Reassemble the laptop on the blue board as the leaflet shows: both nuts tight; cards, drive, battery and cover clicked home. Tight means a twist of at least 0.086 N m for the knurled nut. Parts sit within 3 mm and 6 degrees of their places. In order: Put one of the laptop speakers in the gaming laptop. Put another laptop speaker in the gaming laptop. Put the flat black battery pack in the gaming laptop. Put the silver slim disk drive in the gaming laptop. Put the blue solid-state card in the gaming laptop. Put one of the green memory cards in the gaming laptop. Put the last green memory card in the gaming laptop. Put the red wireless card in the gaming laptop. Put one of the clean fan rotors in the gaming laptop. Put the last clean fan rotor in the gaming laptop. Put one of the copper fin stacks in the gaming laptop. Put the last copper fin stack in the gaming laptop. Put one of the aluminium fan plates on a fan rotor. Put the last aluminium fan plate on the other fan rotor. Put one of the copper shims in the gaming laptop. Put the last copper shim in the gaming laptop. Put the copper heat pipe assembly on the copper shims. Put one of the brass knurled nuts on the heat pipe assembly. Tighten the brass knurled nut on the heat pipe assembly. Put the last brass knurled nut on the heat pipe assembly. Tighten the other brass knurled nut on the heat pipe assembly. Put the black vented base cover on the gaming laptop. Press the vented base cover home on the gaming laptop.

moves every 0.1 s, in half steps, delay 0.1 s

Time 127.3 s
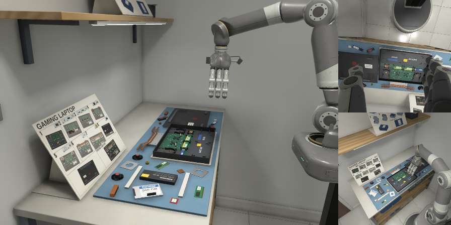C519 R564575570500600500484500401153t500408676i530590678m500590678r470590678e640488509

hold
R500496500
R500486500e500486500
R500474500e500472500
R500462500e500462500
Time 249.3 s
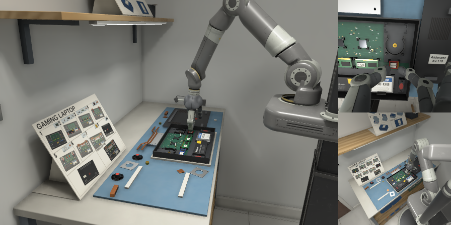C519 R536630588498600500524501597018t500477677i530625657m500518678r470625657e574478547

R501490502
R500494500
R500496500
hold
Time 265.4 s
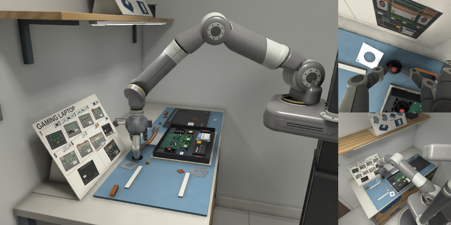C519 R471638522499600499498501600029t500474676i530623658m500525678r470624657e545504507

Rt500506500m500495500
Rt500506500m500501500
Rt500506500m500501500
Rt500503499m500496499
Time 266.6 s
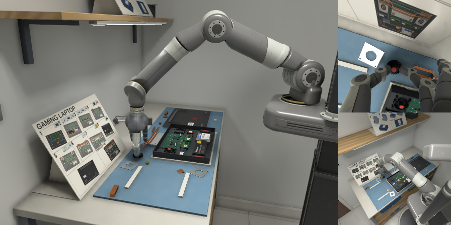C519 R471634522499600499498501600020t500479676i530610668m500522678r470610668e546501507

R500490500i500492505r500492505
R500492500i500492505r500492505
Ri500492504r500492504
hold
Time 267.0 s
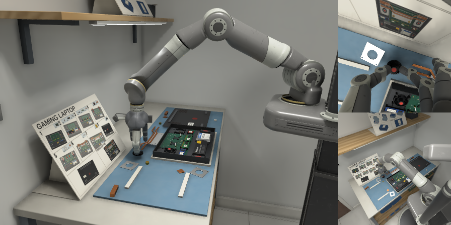C519 R471632522499600499498501600020t500479676i530600674m500522678r470600674e546500507

hold
Ri500497501r500497501
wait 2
R504476507500498500500
R514456521500492500500
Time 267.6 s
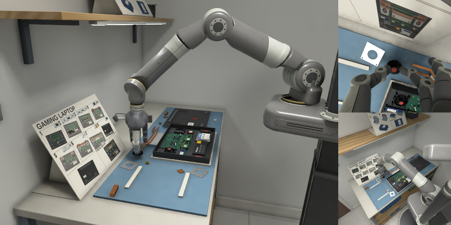C519 R471630523499600499497501600020t500479676i530595676m500522678r470595676e547499507

R535460550500468500500
R556480580500446500500
R563494596500436500500
R568498599502434499500
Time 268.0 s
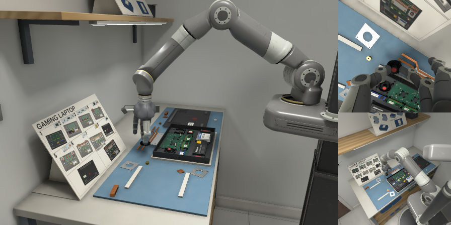C519 R482625538499600499462500593020t500479676i530595676m500522678r470595676e553489519

R568498599501436498500
R568500599499438498500
R569502601499436498500
R569500601500436500500
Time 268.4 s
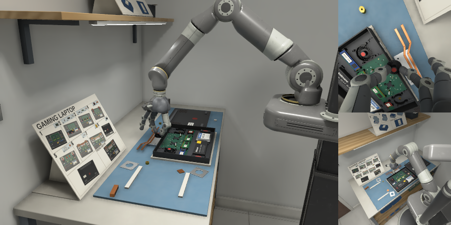C519 R499625563500600500419500558020t500479676i530595676m500522678r470595676e562484536

R570500598500436500500
R568500599499438498500
R564500594501440498500e550496573
R560502585502446499500e548498567
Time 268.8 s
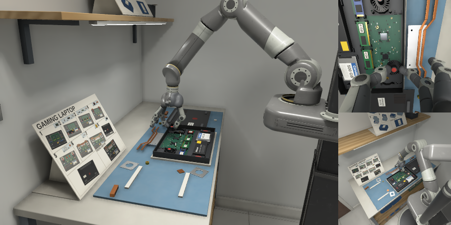C519 R515625583500600500401500515020t500479676i530595676m500522678r470595676e573482552

R545510562500458500500e533506549
R526518538500472500500e513512532
R510522520e501514516
R504518507500498500500e496510507
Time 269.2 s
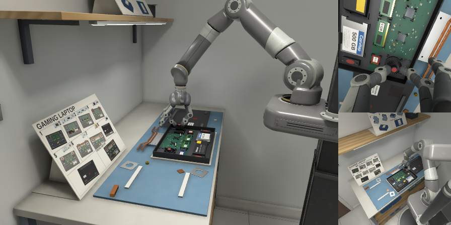C519 R520628591500600500400500497020t500479676i530595676m500522678r470595676e577484561

R502514501
R501508502502500499500
R500504500
R499500498500500500500
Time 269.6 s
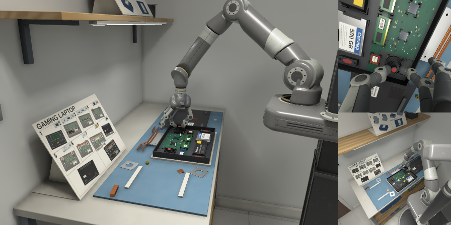C519 R520630591500600500400500497020t500479676i530595676m500522678r470595676e576486561

hold
hold
hold
R504502499
R506506498
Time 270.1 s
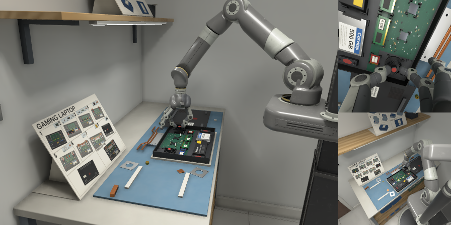C519 R520630591500600500400500497020t500479676i530595676m500522678r470595676e576486561

R504510499
R499514498
R499516498
R500514500
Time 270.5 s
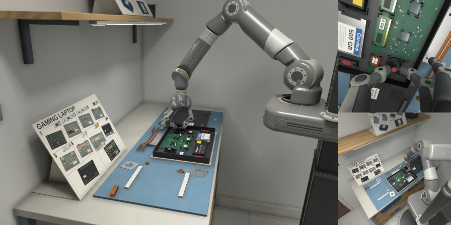C519 R521633591500600500400500497020t500479676i530595676m500522678r470595676e575487562

R500508500
hold
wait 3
Rt500512495i500502499m500479492r500502499
Rt500504498i500513493m500489496r500513493
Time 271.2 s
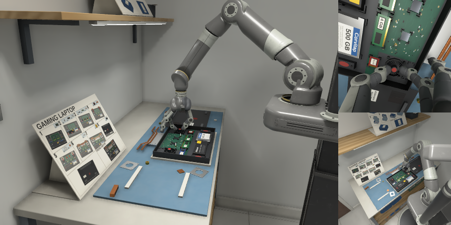C519 R521634591500600500400500497020t500479676i530595676m500523678r470595676e575488562

Rt500496499i500525484m500499499r500522487
R500502500t500493500i500522487m500503500r500521487
Rt500493500i500515489m500504500r500515489
Rt500492501i500509493r500511492
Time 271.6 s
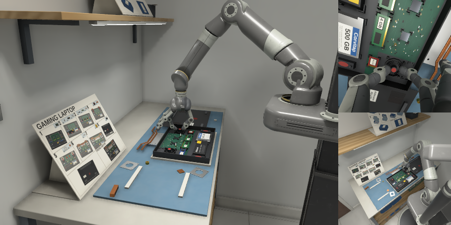C519 R520634591500600500400500497024t500477675i530620661m500524678r470617663e575488562

Rt500492501m500502500
Rt500492502
R504494501t500492502i500505496r500501499
R504482501i500504496
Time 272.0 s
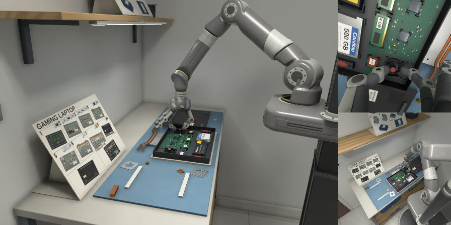C519 R520634591500600500400500497029t500474675i530622660m500526678r470624658e575487562

R504478499t500492502i500503497
R499480498t500500501
R498486501t500503500r500502498
R499490502t500504499
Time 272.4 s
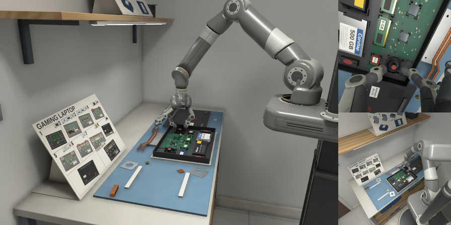C519 R521630591500600500400500497034t500469677i530625657m500526678r470623659e577485561

R500494500t500503499
hold
R500500500
Rt500501500
hold
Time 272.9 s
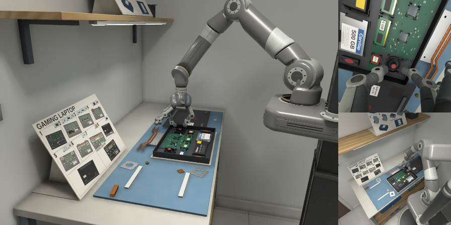C519 R521629591500600500400500497031t500472676i530625657m500526678r470623659e577484560

hold
R493488481500506500500t500495500m500505500
R481478457500514500500
R466484426500524500500
R457494400500534500500
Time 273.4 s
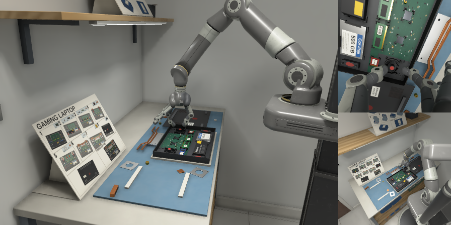C519 R518626585500600500400500505038t500468676i530625657m500530678r470623659e575482554

R451500387499540498500
R448500386500542500500
R448498386500540500500
R449498388500540500500
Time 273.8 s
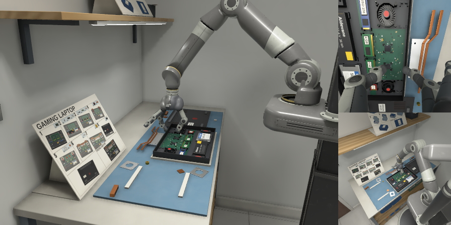C519 R506626560500600500406500535041t500467676i530625657m500531678r470623659e566481538

R448500386500542500500
R448500386500540500500
R450500385500540500500
R448498386500540500500
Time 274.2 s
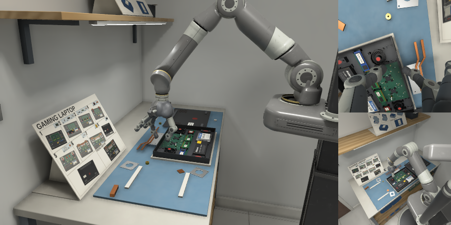C519 R494626535501600500422500562041t500467676i530625657m500531678r470623659e558484521

R448498386500540500500
R450500385500540500500
R448500386499542502500
R449500388501542502500
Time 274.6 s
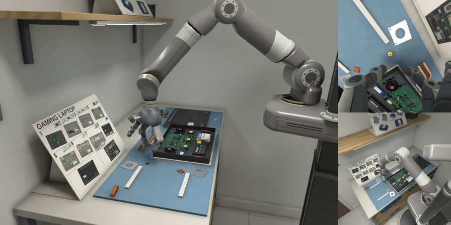C519 R482625510501600500446501584041t500467676i530625657m500531678r470623659e553489503

R449498388500540500500
R448500386500540500500
R448500386501540502500
R450500385499540502500
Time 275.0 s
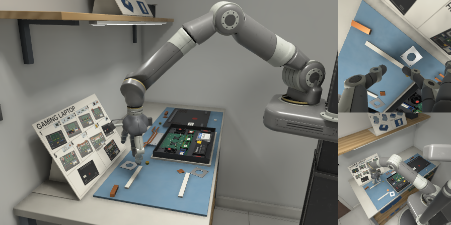C519 R470625485501600500475500597041t500467676i530625657m500531678r470623659e549500487

R452500391499538502500
R455502401500536500500
R466514426500528500500
R480526454499516502500
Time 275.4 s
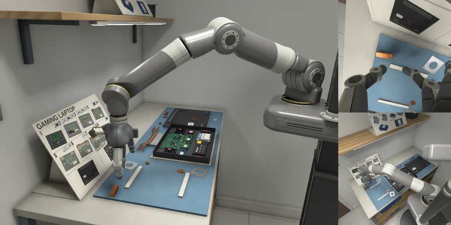C519 R460626462501600500504500600041t500467676i530625657m500531678r470623659e546515475

R490526478499508502500
R494520493
R498514501
R501510502
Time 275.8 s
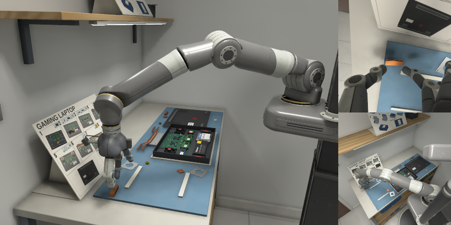C519 R458631457501600500509500600041t500467676i530625657m500531678r470623659e545520474

hold
hold
hold
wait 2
R498504501
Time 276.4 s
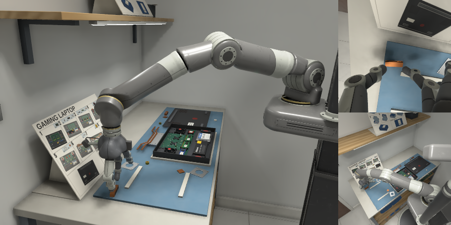C519 R458632457500600500509500600041t500467676i530625657m500531678r470623659e545520474

R496508501
R497518503
R498524501
R500518500
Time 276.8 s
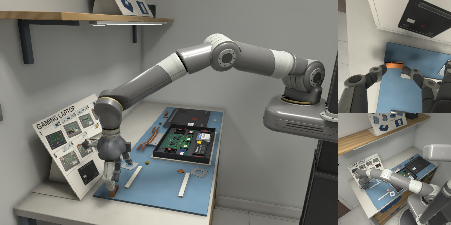C519 R457635457500600500509500600041t500467676i530625657m500531678r470623659e544524474

hold
hold
hold
Rt500504500m500496500r500502498
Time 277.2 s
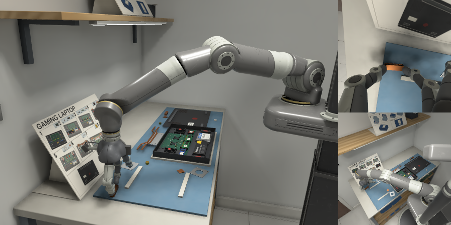C519 R457636457500600500509500600041t500467676i530625657m500531678r470623659e544524474

Rt500505500
Rm500495500
Rt500505500m500495500
Rt500505500m500495500
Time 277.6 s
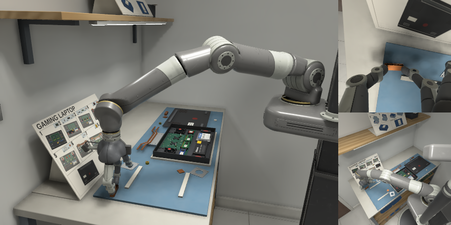C519 R457636457500600500509500600032t500471676i530625657m500527678r470622660e544524474

Rt500505500m500495500
Rt500503499i500499501m500494498
Rt500510496i500494505m500483494r500499500
Rt500517493i500493506m500473489r500496504
Rt500519493i500493506m500470488r500493506
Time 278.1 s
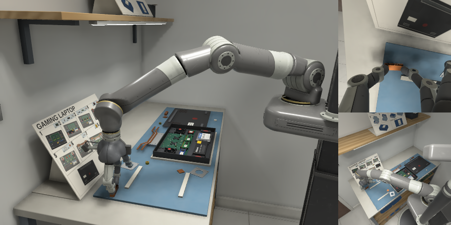C519 R457636457500600500509500600031t500472676i530621660m500527678r470618663e544524474

R502500499i500492506r500493505
R502488499i500492506r500493505
R500476500i500492506r500493505
R498474501i500492505r500493505
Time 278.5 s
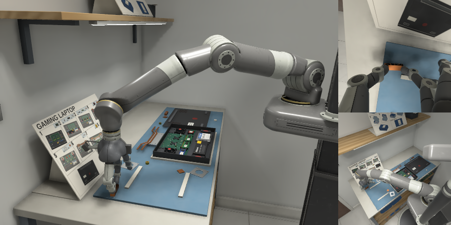C519 R457634457500600500509500600031t500472676i530612667m500527678r470611668e545522474

R501482502i500492505r500494504
R500488500i500492505r500497502
R500492500i500492505r500501499
Rr500501499
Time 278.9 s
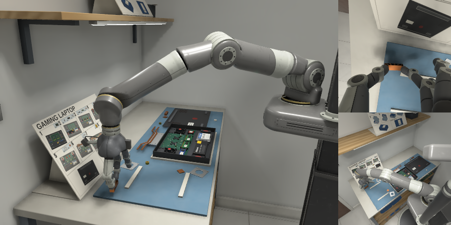C519 R457631457500600500509500600031t500472676i530603673m500527678r470606672e545520474

R500498500
Ri500499500r500497502
Rr500496502
hold
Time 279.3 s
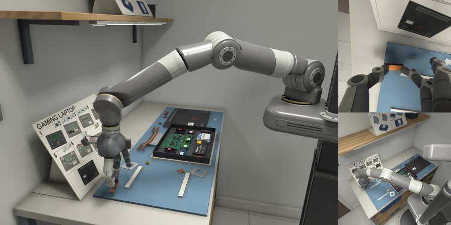C519 R457631457500600500509500600031t500472676i530599675m500527678r470605672e545520474

Ri500498501r500498501
Ri500497501r500497501
hold
R501496502
R505476509i500498501r500496502
R511456524
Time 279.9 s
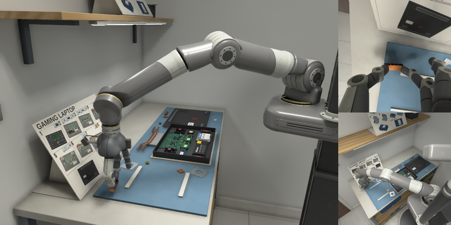C519 R457629458500600500509500600031t500472676i530596676m500527678r470599674e546518475

R527462557501504502500r500496502
R542480588500506500500
R551492604499506498500
R552498610500506500500
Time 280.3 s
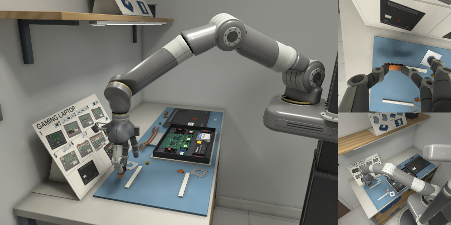C519 R466623475500600499512501599031t500472676i530595677m500527678r470596676e550502481

R555500611500506500500
R553500612499506498500
R553500612499506498500
R553500612502506499500
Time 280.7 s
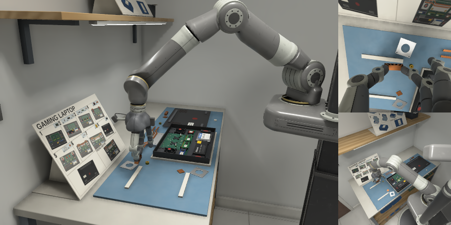C519 R478623499499600499517502599031t500472676i530594677m500526678r470596676e554491492

R552500610502506499500e515466558
R552500610502506499500
R549500606499506498500
R546502595499506498500
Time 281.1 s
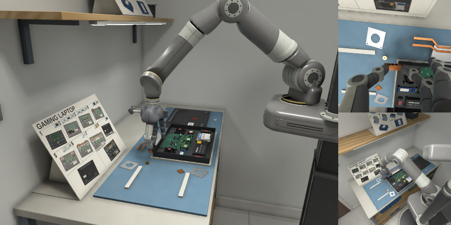C519 R490624523499600499521501598031t500472676i530594677m500526678r470596676e557484505

R534512569
R521518544502502499500
R510522522502502499500
R503518510
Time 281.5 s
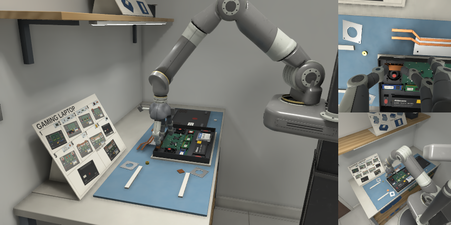C519 R496628535499600499524501597031t500472676i530594677m500526678r470596676e557484511

R501514504
R500508500
R499504498
hold
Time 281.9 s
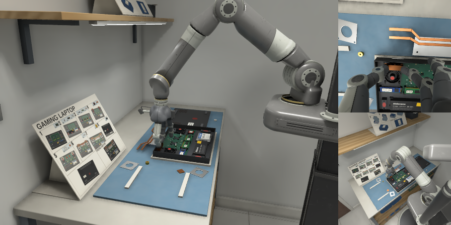C519 R496629535499600500524501597031t500472676i530594677m500526678r470596676e556485512

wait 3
R500502500
R498506499
R498510499
R500512500
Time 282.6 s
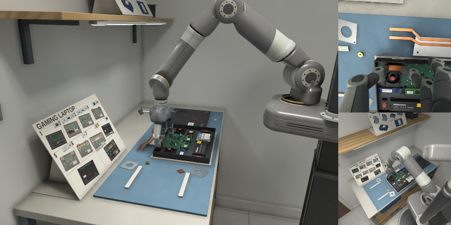C519 R495630535499600500524500597031t500472676i530594677m500526678r470596676e555486511

R502514499
R502514499
R500508500
hold
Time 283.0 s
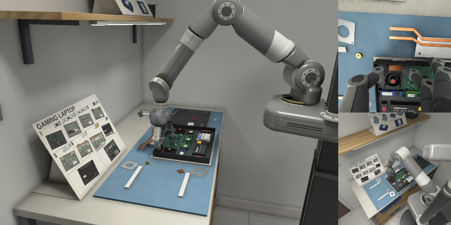C519 R495633534499600500524500597031t500472676i530594677m500526678r470596676e554488512

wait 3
Rt500517493i500503498m500473489r500502499
Rt500509497i500514492m500485495r500513493
Rt500499499i500524485m500498499r500523486
Rt500495500m500504500r500519488
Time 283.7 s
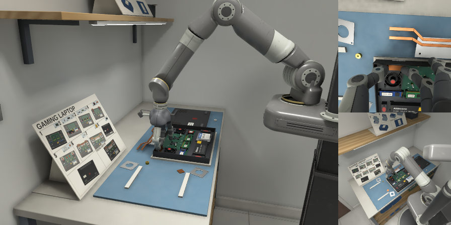C519 R495633534499600500524500597031t500472676i530601673m500526678r470602673e554488512

Rt500495500i500515490r500516489
Ri500509493m500505500r500511491
Ri500507495
Rt500498500m500501500
